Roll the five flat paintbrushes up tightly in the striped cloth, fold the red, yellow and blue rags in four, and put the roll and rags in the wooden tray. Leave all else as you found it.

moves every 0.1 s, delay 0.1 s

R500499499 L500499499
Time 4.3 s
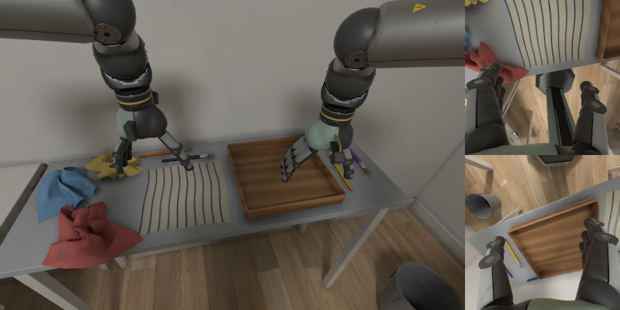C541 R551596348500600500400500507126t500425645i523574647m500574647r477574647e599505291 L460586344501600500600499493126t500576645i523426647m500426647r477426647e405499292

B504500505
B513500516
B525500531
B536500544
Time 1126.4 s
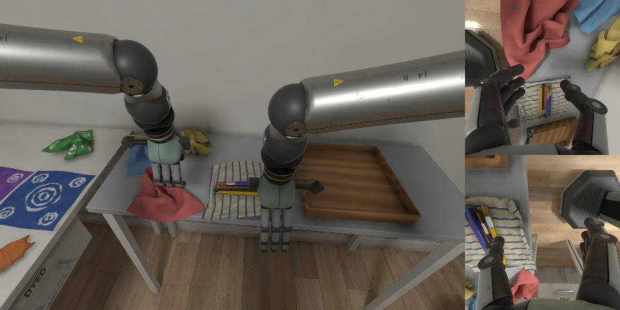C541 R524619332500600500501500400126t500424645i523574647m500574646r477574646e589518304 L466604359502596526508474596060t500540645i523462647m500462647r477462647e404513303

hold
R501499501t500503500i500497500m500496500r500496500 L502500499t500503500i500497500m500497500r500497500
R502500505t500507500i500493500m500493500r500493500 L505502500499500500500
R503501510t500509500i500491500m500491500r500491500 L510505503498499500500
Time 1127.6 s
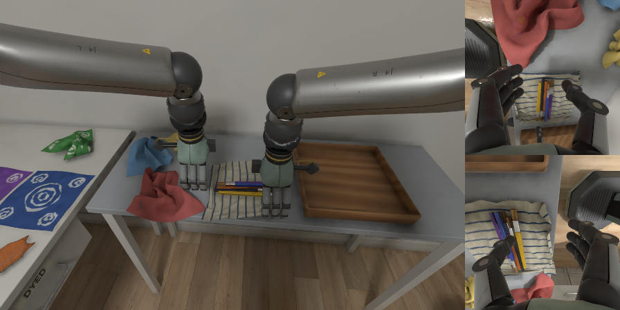C541 R527622349500600500501500400086t500444645i523548646m500548647r477549647e584521307 L480614363500599513504487599065t500542645i523460647m500459647r477460647e422518314

R504502523500500500500t500499500i500498500m500498500r500498500 L519511506495499500500
R505502523t500499500i500497500m500498500r500498500 L519512506495499500500
R505503522t500501500i500499500m500499500e485505505 L519512506496498500500
R504503520t500506500 L517511506497498500500
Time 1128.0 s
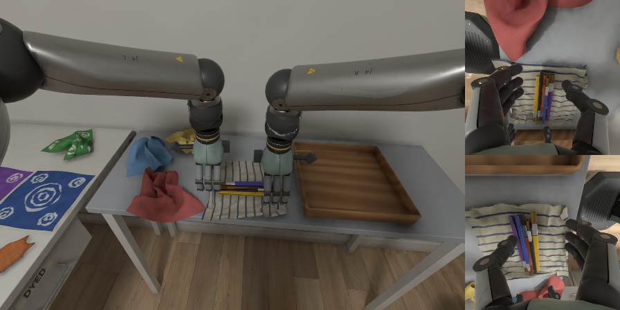C541 R529623360500600500501500400081t500448645i523545646m500546647r477546647e579524309 L488620366500600506501494600065t500542645i523460647m500459647r477460647e433523318

R503501517t500504500i500499500m500499500r500499500 L514508505497499500500
R502501512i500501500m500499500 L510505503498499500500
R501500507t500501500i500499500 L506503501498499500500
Rt500502500i500501500m500501500 L503502499
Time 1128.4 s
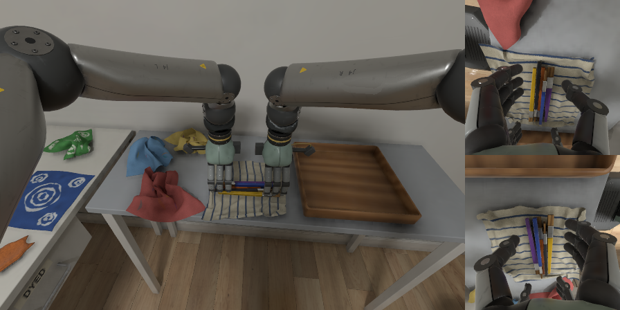C541 R530624367500600500501500400076t500451645i523544646m500545647r477545647e575525310 L494624369500600501499499600065t500542645i523460647m500459647r477460647e442527321

L501500499
hold
R500499499
hold
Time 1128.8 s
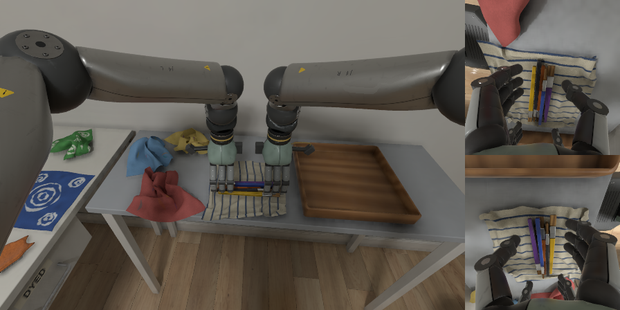C541 R530624368500600500501500400075t500453645i523545646m500545647r477545647e574526311 L495624369500600500499500600065t500542645i523460647m500459647r477460647e443528321

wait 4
L499499499
hold
L499499498
hold
hold
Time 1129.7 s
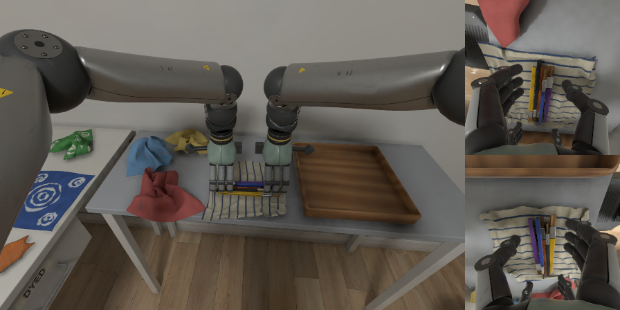C541 R530624368500600500501500400075t500453645i523545646m500545647r477545647e574526311 L495624369500600500499500600065t500542645i523460647m500459647r477460647e443528321

R500500498 L500500499
R500502498 L500502499
R500505499 L500505499
R500508499 L500508500
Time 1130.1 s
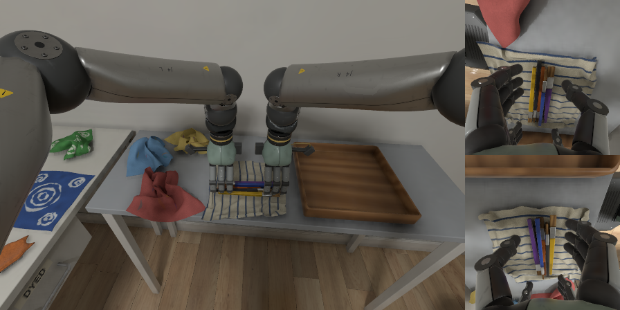C541 R530625368500600500501500400075t500453645i523545646m500545647r477545647e574526311 L495625369500600500499500600065t500542645i523460647m500459647r477460647e443528321

R500510499 L500510500e504506502
R500512498500501500500 L500511499501501499500e502505502
R500510498 L500509499
R500509498 L500508499
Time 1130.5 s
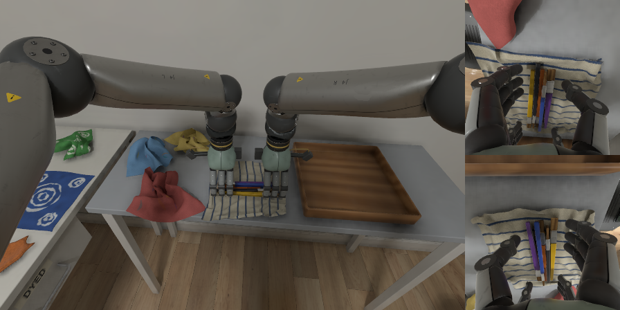C541 R530630368500600500501500400075t500453645i523545646m500545647r477545647e574529312 L495630369500600500500500600065t500542645i523460647m500459647r477460647e443530322

R500506499 L500505500
R500504499 L500503499
L500501499
hold
